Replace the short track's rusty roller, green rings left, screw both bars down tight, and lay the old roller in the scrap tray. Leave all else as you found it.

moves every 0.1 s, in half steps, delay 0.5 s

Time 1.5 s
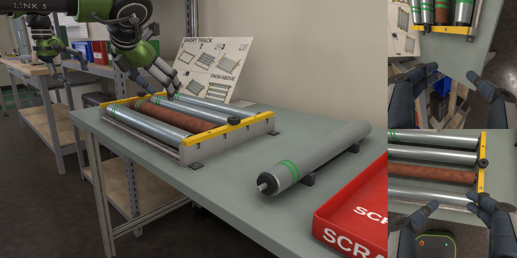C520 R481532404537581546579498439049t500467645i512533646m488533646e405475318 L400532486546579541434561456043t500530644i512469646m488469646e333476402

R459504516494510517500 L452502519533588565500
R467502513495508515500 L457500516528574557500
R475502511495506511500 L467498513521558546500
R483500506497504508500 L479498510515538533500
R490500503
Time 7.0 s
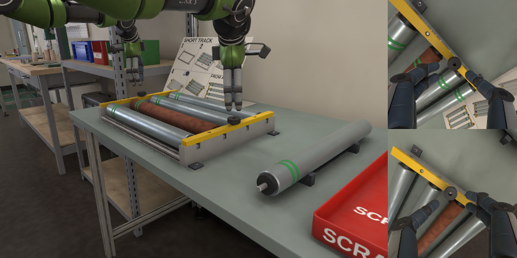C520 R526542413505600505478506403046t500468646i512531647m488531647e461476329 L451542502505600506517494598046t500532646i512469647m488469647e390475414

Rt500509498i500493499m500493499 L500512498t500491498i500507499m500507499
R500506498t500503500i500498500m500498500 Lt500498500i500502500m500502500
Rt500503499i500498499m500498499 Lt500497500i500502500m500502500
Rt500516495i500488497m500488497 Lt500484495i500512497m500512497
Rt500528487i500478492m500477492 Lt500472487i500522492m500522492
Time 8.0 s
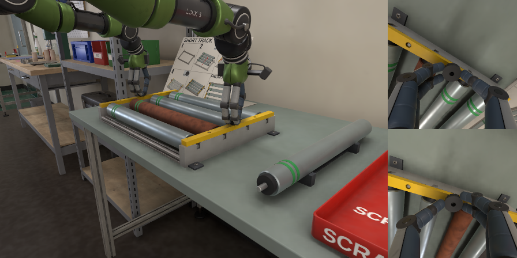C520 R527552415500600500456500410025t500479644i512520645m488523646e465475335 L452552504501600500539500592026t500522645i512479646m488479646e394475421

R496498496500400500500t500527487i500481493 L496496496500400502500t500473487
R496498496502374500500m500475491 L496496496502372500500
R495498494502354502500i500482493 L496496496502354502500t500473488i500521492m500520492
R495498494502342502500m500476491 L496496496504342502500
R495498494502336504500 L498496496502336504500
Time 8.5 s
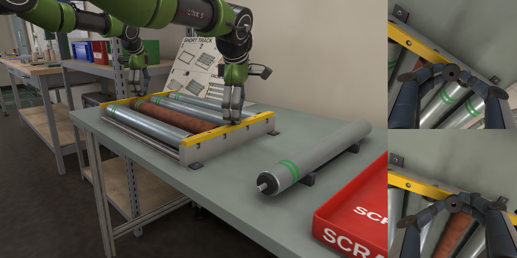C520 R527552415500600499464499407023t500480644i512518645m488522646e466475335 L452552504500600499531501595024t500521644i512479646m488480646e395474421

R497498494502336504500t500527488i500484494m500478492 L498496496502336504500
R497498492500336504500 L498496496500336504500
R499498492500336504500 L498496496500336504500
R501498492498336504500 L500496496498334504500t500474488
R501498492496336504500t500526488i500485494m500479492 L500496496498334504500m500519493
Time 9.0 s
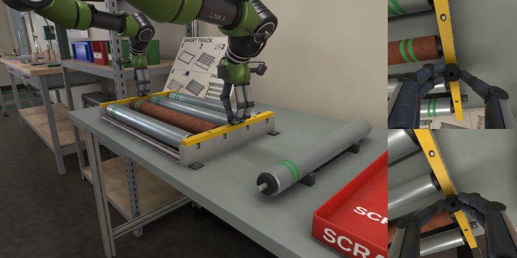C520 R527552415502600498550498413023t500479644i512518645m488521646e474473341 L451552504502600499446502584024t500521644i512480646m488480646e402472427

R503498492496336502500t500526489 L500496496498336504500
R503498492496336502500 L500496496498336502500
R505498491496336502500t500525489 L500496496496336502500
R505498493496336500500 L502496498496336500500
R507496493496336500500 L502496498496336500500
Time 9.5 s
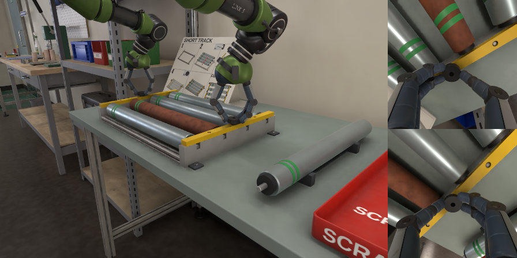C520 R526552415502600501600498506023t500479644i512518645m488521646e487465355 L451552504502600501401502488024t500521644i512480646m488480645e415464443

R508496495498336498500 L502496498498336500500
R508498497498336498500 L502496500498334500500
R508498497498336498500 L502496500498334498500
R508498499498334496500 L500496500498334498500
R508496499500334496500 L500496500500334496500
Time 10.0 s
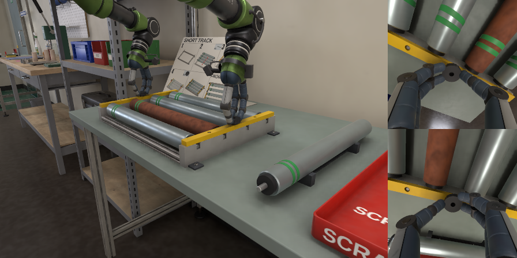C520 R526552414500600501539499592023t500479644i512518645m488521646e488460366 L451552504500600501465501406024t500521644i512480646m488480645e416458454

R506496501500334496500 L500496500500334498500
R504496502502336496500 L500496500500334498500
R504496502502338496500 L498496500502338496500
R502496502502348496500t500526489i500484494 L498496500502348496500
R500496502504358496500t500523490i500485494m500480492 L498496500504358496500t500477490i500519493m500518493
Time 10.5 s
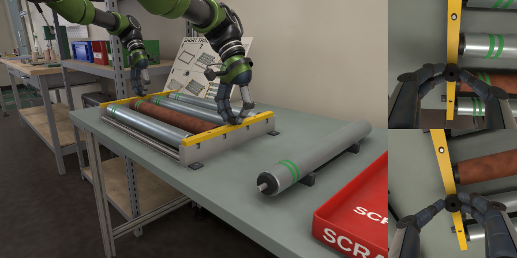C520 R526552414498600501436498576023t500479644i512518645m488521646e476467358 L452552504499600500569501427024t500521644i512480646m488480646e405466446

R500496502504390496500t500511496i500493498m500491497 L498496500504390496500t500489496i500509497m500508497
R500496502504428496500t500499500i500501500m500501500 L498496500504428496500t500501500i500499500m500499500
Rt500498500i500502500m500501500 Lt500501500i500498500m500498500
R498498502502490498500t500497500i500503500m500503500 L498496500502490498500t500502500i500497500m500497500
R498498502502526498500t500497500i500503500m500504500 L498498498502528500500t500502500i500496500m500496500
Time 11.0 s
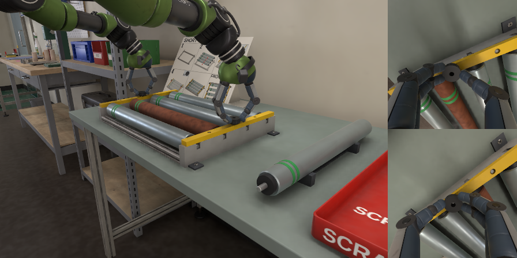C520 R527552414498600499405497470023t500479644i512518645m488521646e466474339 L452552504498600499594502535024t500521644i512480646m488480646e395474426

R498500500502566500500t500495500i500507500m500505500 L498498498500566500500t500505500i500495500m500494500
R500500498500602500500t500494501i500508501 L498500498500600500500t500506501i500495501
R500498498500628500500t500496501i500506501 L500498500500628500500t500505501m500496501
R502498498500646498500 L502498500500646498500t500502501
R502496500500656496500 L502496500500658498500i500499500
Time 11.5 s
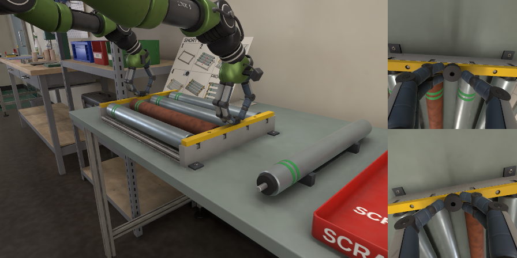C520 R527551414500600500418500443029t500476644i512521646m488524646e464475336 L452551504501600500579500561030t500525645i512477646m488478646e393474422

R504496500498662496500 L502496500498662496500
R502496500498664498500 L502496500498662498500
R502496498496664498500 L502496498498662498500
R500496496496662500500 L500496496496662500500
R499496494496662502500 L499494494496664500500
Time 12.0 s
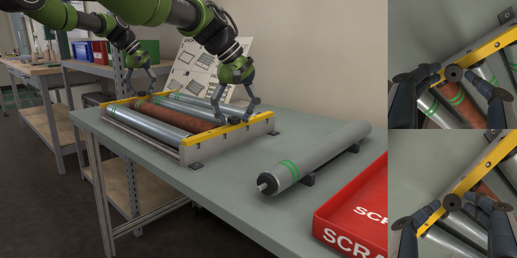C520 R527552414498600501401498514041t500470645i512529646m488529646e467473342 L451552504499600500600502491042t500531646i512472647m488472647e396473429

R497496492498662502500 L499494494496664502500
R497496492498664502500 L499494494498664502500
R497496494498664504500 L497494494498662504500
R497496494500664504500 L497494494498662504500
R497496494500664504500 L495494494500664504500
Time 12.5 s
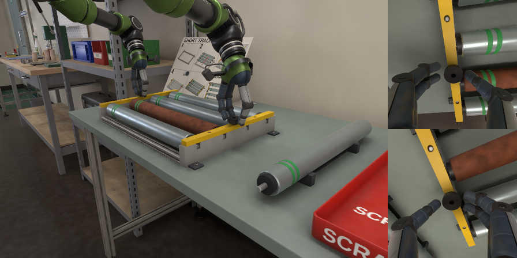C520 R527552415501600501468499595041t500470645i512529647m488529646e478466360 L451552505500600501537501407042t500530646i512471647m488471647e405465447

R497498494500662504500 L498496496500664504500
R496498496502662504500 L496496496502664504500
R496498498502664504500 L496496496502664504500
R496498498504664502500 L496496498502664504500
R496496498504664502500 L496496498504664502500
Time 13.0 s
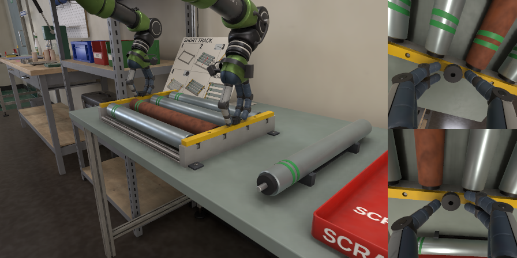C520 R527552415502600500571498571041t500470645i512529647m488529646e488460365 L452552504501600500434501425042t500530646i512471647m488471647e417458454

R496496498504664502500 L496498500504664502500
R496496500504664502500 L496498500504664502500
R496498500504664500500 L498498500504664500500
R498498502504662498500t500504500i500495500m500496500 L498496500506662499500t500495500i500505500m500505500
R498498502506650497500 L498496502506650497500
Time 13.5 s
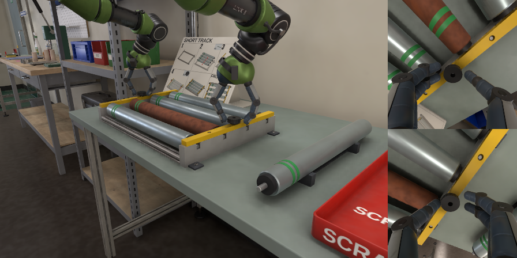C520 R527552414501600498595498469041t500470645i512529647m488529646e486466354 L452552504501600499403501526042t500530646i512471647m488471647e414465441

R500496502506638495500t500504500i500495500m500496500 L500496504506638497500t500495500i500505500m500505500
R500496504506610495500t500499500i500495500m500496500 L501496506506610495500t500499500i500505500m500505500
R502496504506572495500i500495500m500496500 L502496504506572495500t500496499i500502500m500502500
Rt500498500m500496500 Lt500486495i500509497m500509497
R500496502t500504500i500499500m500499500 L500496500504514498500t500473489i500519493m500519493
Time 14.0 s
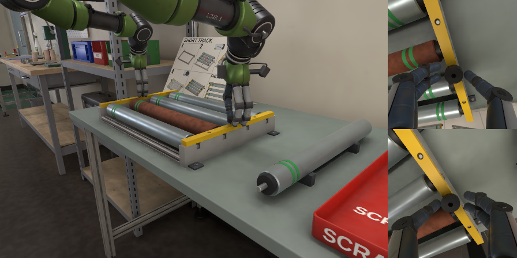C520 R527552414499600497515497401038t500472645i512527647m488527646e472473340 L451552503499600497480503598038t500528646i512473647m488473647e401473426

Rt500515496i500491497m500491497 Lt500468484i500525489m500525489
Rt500527490i500482493m500482493
Rt500532484i500475489m500474489 Li500524490
Rt500527487i500478490m500476490 Lt500471486
R498496498500484500500t500527487i500477490m500474490 L498496498500484500500
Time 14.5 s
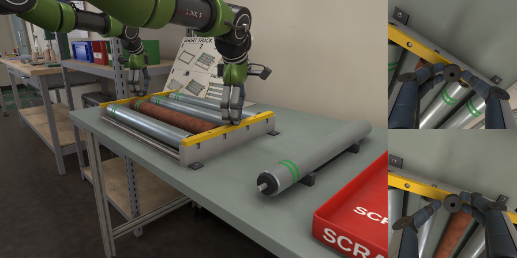C520 R527552414500600500457500410033t500471645i512521647m488523646e465475335 L452552504500600500538500593027t500523645i512479646m488479646e395474421

R496496496500450500500 L498496496500450500500
R496496496500416500500 L498496496500416500500
R496498496500384502500i500478491 L498496496500384500500
R496498496502360502500 L498496496502360502500
R496496496502346502500t500526488i500480492m500476491 L498496496502346502500
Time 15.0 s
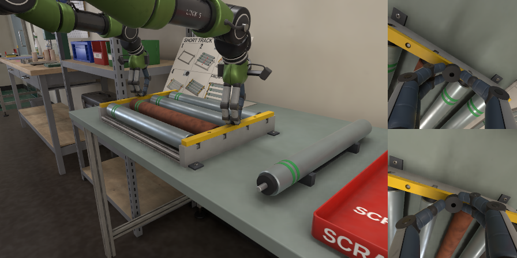C520 R527552415500600500457500410023t500480643i512518645m488522646e465475334 L452552504500600500538500593024t500521644i512480645m488481646e394475421

R496496496502338504500m500477491 L498496498502338504500
R498496496502336504500 L498494496502336504500
R497496494502334504500i500481492 L498494496502336504500
R497496494500336504500 L498494496500336504500
R499496494498336504500 L498494496500336504500
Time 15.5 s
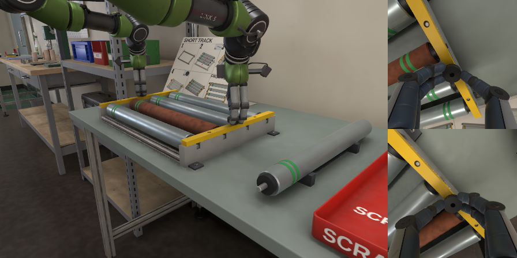C520 R527552415501600498519498402023t500479644i512517645m488521646e470474338 L452552504501600498475502597024t500522644i512481645m488481645e399473424

R499496492498336504500 L498494496498336504500
R501496492498336504500 L500494496498336504500
R501496492496336502500 L500494496498336502500
R503496492496336502500 L500494496498336502500
R505496493496336500500 L500494498496336500500
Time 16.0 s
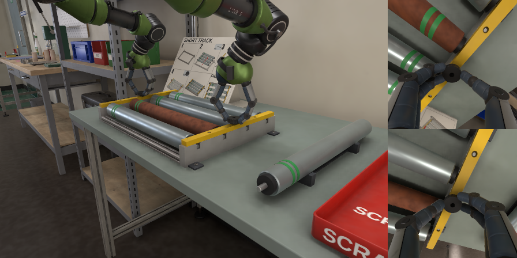C520 R527552415502600500596498473023t500478644i512517645m488520646e483468351 L451552504502600500402502522024t500521644i512481645m488481645e412467438

R505496493496336500500 L500494498496336500500
R505496493496336498500 L500494498498334498500
R508496495498336498500 L500494498498334498500t500472487i500523491m500522491
R508496495498336498500 L500496498498334498500
R508496497498336498500 L500496498498336498500
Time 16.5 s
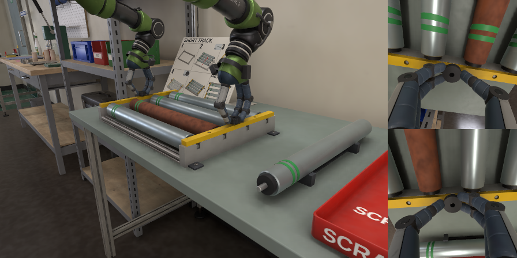C520 R526552415501600502567499574023t500478644i512517645m488520646e489461364 L451552504500600502437501422024t500521644i512481645m488481645e417459452

R508496497498336496500 L500496500498336498500
R508496499500334496500 L500496500500336496500
R506496499500334496500 L500496500500334496500
R504496502502334496500t500526489 L500496498502334496500i500522491
R504496502502342496500 L500496498502342496500m500521492
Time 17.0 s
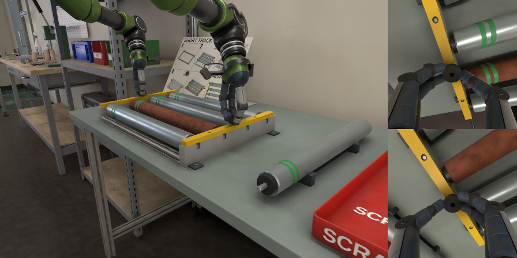C520 R526552414499600501464498593023t500478643i512517646m488520646e480465361 L452552504499600501541501409024t500522644i512481646m488481645e408463450

R502496502502352496500 L498496498502352496500
R502496502504372496500t500517494i500487495m500485495 L498496498502372496500t500481493i500515495m500514495
R502496502504410496500t500504499i500497499m500496499 L498496500504408496500t500495499i500504499m500503499
R500496502504448496500t500499500i500501500m500501500 L500496498504446496500t500501500i500499500m500499500
R500496502504480496500t500498500i500502500m500502500 L500496500502478498500t500502500i500498500m500498500
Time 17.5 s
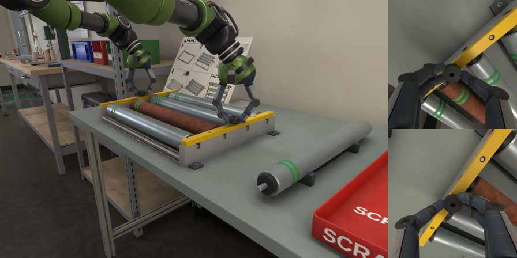C520 R527552414497600500400497509023t500479643i512517646m488520646e469473345 L452552504498600500600502496024t500522644i512481646m488481645e398472433

R500498500502508498500t500497500i500502500m500503500 L500496500502508500500t500502500i500497500m500497500
R500498500502548500500t500495500i500505500m500505500 L498498500500548500500t500504500i500494500m500494500
R498500498500584500500t500494501i500508500m500505500 L498498498500584500500t500505500i500493500m500493500
R500500498500616500500t500496501i500509500 L498500498500616500500
R500498498500638498500t500498501i500505500 L500498500500638498500
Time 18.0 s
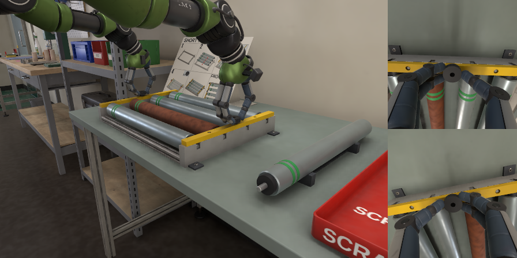C520 R527552414500600499418499443027t500477644i512520646m488522646e465475336 L452552504500600500579500561028t500524645i512479646m488479646e394474422

R502496500500652498500t500499501 L502498500500652498500t500501501
R502496500500660498500 L504496500500660496500m500499501
R502496498498662498500 L502496500498662496500
R502496496496664498500 L502494498498662498500
R500496496496664500500 L500494496496662500500
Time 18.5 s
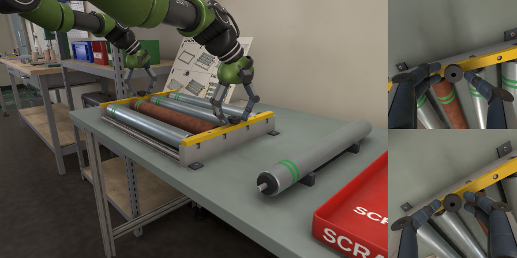C520 R527552414499600500401499483040t500471645i512529646m488528646e466474339 L451552504499600500598501522041t500530645i512472646m488472646e394474425

R499496494496664500500 L499494494496664500500
R499496494496662502500 L499494494496664502500
R499496494498662502500 L499494494496664502500
R497496494498662502500 L497494494498662502500
R497496492498664504500 L497494494498662504500
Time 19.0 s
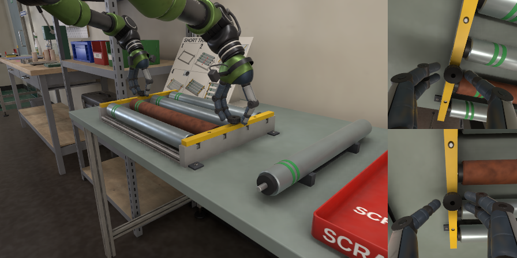C520 R527552415500600502439499579042t500470645i512529646m488529646e474469355 L451552504500600502565501424042t500530646i512471646m488471647e402468442

R497496494500664504500 L497494494500662504500
R495496494500664504500 L498496496500664504500
R496498496502664504500 L498496496500664504500
R496498496502664504500 L496496496502664504500
R496498496504664504500 L496496498502664504500
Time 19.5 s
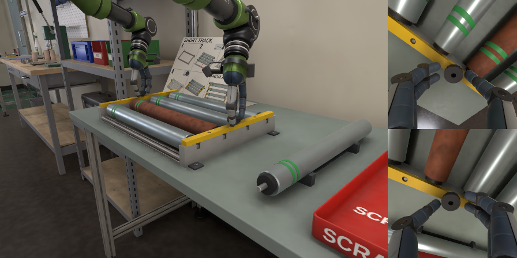C520 R527552415502600501543498590042t500470645i512529646m488529646e486461366 L452552504501600501461501408042t500530646i512471646m488471647e414459454

R496496498504664502500 L496496498504664502500
R496496498504664502500 L496496498504664502500
R496496500504664502500 L496498498504664502500
R496496500504664502500 L496498500504664502500
R496498500504664500500t500501500m500499500 L498498500504664500500t500499500m500502500
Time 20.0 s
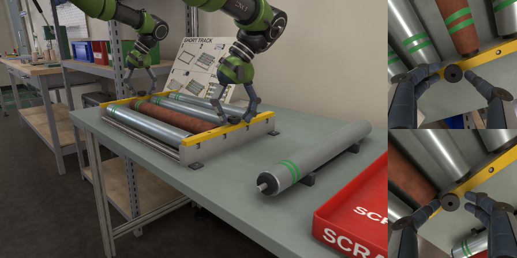C520 R527552414502600499600498501042t500470645i512529646m488529646e488464358 L452552504501600499400501493042t500530646i512471646m488471647e417462446

R498498502506656497500t500505500i500491500m500495500 L498496502506656499500t500495500i500508501m500506500
R498496502506644497500i500490500 L498496502506644497500i500509501
R500496502506628495500t500505500i500495500m500495500 L500494504506628495500t500495500i500504500m500506500
R500496504506592495500t500499500i500496500m500495500 L500494504506592495500t500499500i500501500m500502500
Rt500501500i500500501m500499500 L500496504t500492497i500505498m500506498
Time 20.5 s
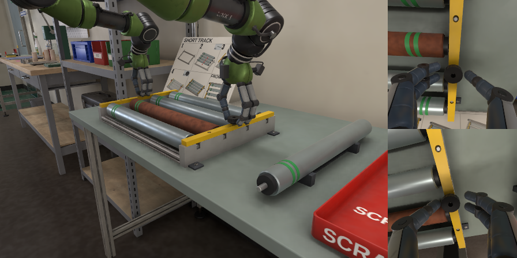C520 R527552414500600497546498411042t500470645i512529646m488529646e476472343 L452552504500600498449502586042t500530646i512471646m488471647e405471430

Rt500509497i500494498m500495498 Lt500480492i500515495m500514495
Rt500522492i500485495m500486495 Lt500468485i500525490m500524490
Rt500531485i500476490m500476491 Lt500467484i500526489m500526489
Rt500530485i500475489m500475490 Lt500469484
R498496498500498500500t500528486i500476490m500474490 L498496498502496500500t500470485m500524490
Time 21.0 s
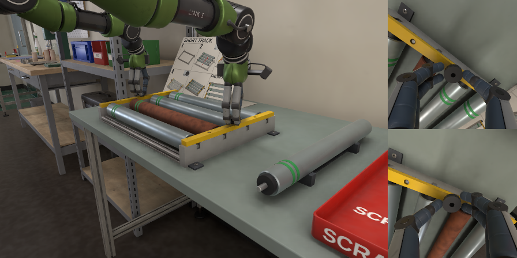C520 R527552414499600499462499408031t500473646i512521646m488522646e466475335 L451552504500600499533501594032t500526646i512477647m488477647e395474421

R496496496500468500500t500527487i500477490 L498496496500468500500t500471486i500525490
R496496496500432500500i500478491m500475491 L498496496500432500500i500524490
R496496496500398500500t500526488i500479491m500476491 L498496496500400500500
R496496496502372502500m500477491 L498496496502372500500t500472487m500522491
R496498496502354502500t500526488i500480492m500478491 L498496496502354502500
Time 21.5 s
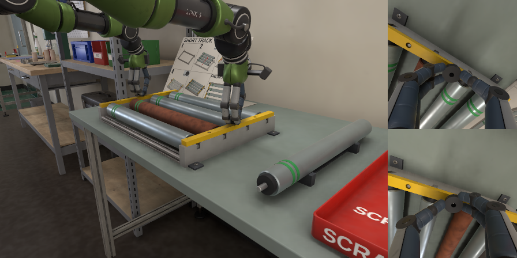C520 R527552415500600500457500410023t500480643i512518646m488522646e465475334 L452552504500600500538500592024t500521644i512480646m488480645e394475421

R498496496502342504500i500481492 L498496496504342502500t500473488i500523491
R498496496502336504500t500525489m500479492 L498496496502336504500i500522491
R497496494502334504500 L498496498502336504500
R497496494502334504500i500482493 L498496498500336504500
R499496494500336504500m500480492 L498496496500336504500
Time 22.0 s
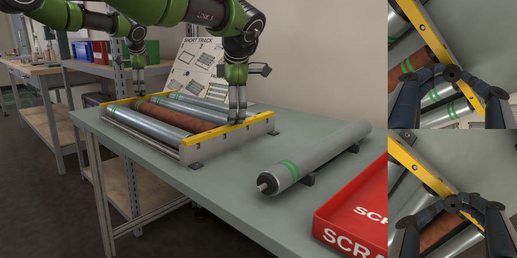C520 R527552415500600498509498400023t500479644i512517646m488521646e469474337 L452552504501600498485502599024t500521644i512481646m488481645e398474423

R499496494498336504500 L500496496500336504500
R501496492496336504500 L500496498498336504500
R501496492496336502500 L500496498498336502500
R503496492496336502500 L500496498496336502500
R503496492496336502500 L500496498496334502500
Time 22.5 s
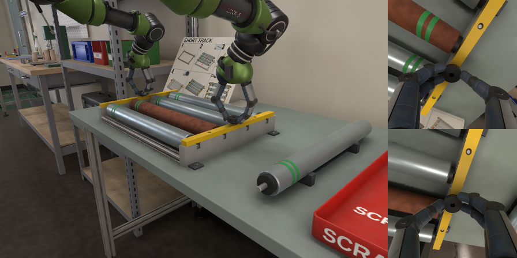C520 R527552415502600500593498463023t500478644i512517646m488520646e482469349 L451552504502600500405502533024t500521644i512481646m488480645e411468436

R505496493496336500500 L500496498496334500500
R505496493496336500500 L500496498498334500500
R508496495498336498500 L500496498498336500500
R508496495498336498500 L500496498498336500500
R508496497498336498500 L500496498498336498500
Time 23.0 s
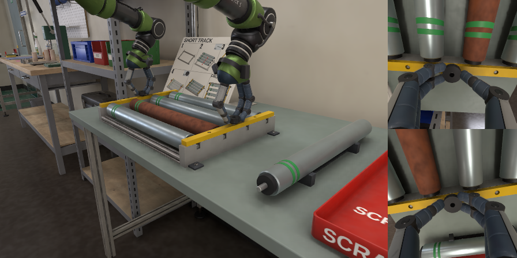C520 R526552415501600501575498566023t500478644i512517646m488520646e489461363 L451552504501600501429501430024t500521644i512481646m488481645e418459451

R508496497498336496500 L500496498498334498500
R508496499500336496500t500524490 L500496498500334496500
R506496499500334496500 L500496498500334496500
R506496499500334496500 L500496498500334496500
R504496502502338496500 L498496498500338496500
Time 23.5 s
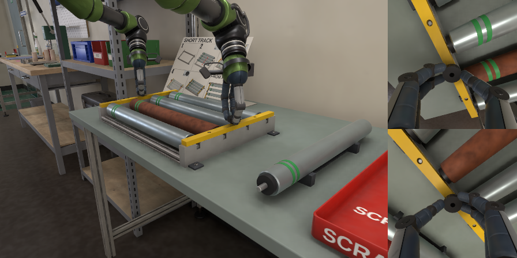C520 R526552414499600502474498597023t500478644i512518646m488520646e481464363 L452552504499600501531501405024t500522644i512481646m488481645e409462451

R504496502502348496500 L498496498502348496500
R502496502504358496500t500521492i500484494m500482494 L498496498502358496500t500476490i500520492m500519493
R502496502504390496500t500510497i500493498m500492498 L500496498504390496500t500489496i500509497m500509497
R500496502504428496500t500499500i500501500m500501500 L500496498504428496500t500500499i500499500m500499500
R500496502504466496500t500498500i500501500m500501500 Lt500501500i500498500m500498500
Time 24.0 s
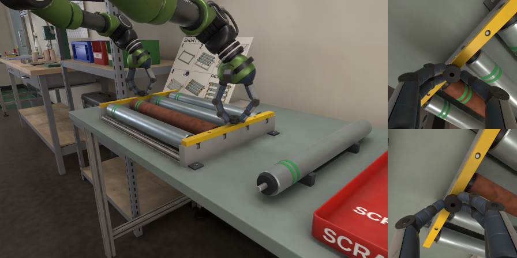C520 R527552414498600500402498520023t500479644i512517646m488521646e470472347 L452552504498600500599502485024t500522644i512481646m488481645e398471434

R500498500502492498500t500497500i500502500m500502500 L500498500502490500500t500502500i500497500m500497500
R500498500502530500500t500497500i500503500m500503500 L500498498500528500500t500502500i500496500m500496500
R498500498500568500500t500494501i500508500m500505500 L498498498500566500500t500505500i500493500m500494500
R498500498500602500500t500496501i500509500m500505500 L498498498500600500500t500505501
R500498498500628500500t500497501i500507500 L500498500500628500500m500496501
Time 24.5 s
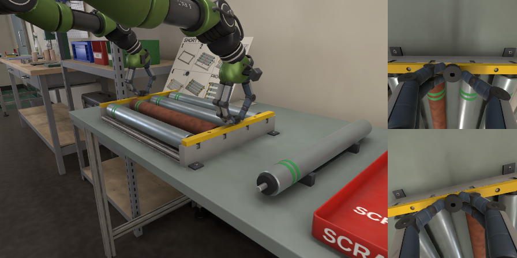C520 R527551414499600499417499444026t500477644i512520646m488522646e465475336 L452551504500600500580500560027t500524644i512480646m488480646e394474422

R502498498500646498500i500503500 L502498502500646498500t500501501i500498501m500497501
R504496500500656496500t500499500 L502498502500658496500
R504496500498662496500t500499500i500499500 L502496500498662496500
R502496498498662498500 L502494498498662498500
R500496496498664500500 L502494496498662498500
